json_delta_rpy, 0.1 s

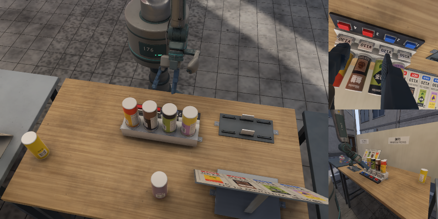R 469 146 130, 61 -1 -80, 4 100 2, 70. Base. Camera 1201 236 1017, -57 -10 -81, -16 99 -1

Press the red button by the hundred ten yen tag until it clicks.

{"done": true}
